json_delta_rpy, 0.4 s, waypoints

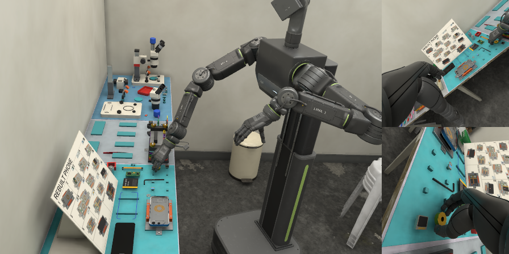R 598 -95 16, 21 -28 -94, 72 69 -4, 30, tips 13 19 105, 20 64 106, 5 58 105, -8 33 56, -18 33 50. L 386 324 387, 0 0 -100, -97 26 0, 81, tips 13 10 103, 18 -89 104, 3 -90 105, -11 -90 102, -24 -88 86. Base. Camera 991 1235 1016, -33 -81 -48, -94 34 7

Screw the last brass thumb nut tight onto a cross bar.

{"right": {"position": {"x": -0.8, "y": -0.9, "z": -2.1}, "rotation": {"roll": -0.4, "pitch": 0.9, "yaw": 0.0}, "grip": 0.14, "thumb": {"thumb_x": 0.0, "thumb_y": 2.0, "thumb_z": -0.1}, "index": {"index_x": -0.1, "index_y": -7.1, "index_z": 0.2}, "middle": {"middle_x": 0.0, "middle_y": -2.1, "middle_z": 0.0}, "ring": {"ring_x": 0.0, "ring_y": -0.1, "ring_z": 0.0}, "little": {"little_x": 0.4, "little_y": 0.0, "little_z": -0.6}}, "left": {"position": {"x": 0.4, "y": -1.2, "z": -0.4}, "rotation": {"roll": 0.1, "pitch": -0.2, "yaw": 0.1}}, "base": {"forward": 0.0, "left": 0.1, "turn_left": 0.0}}
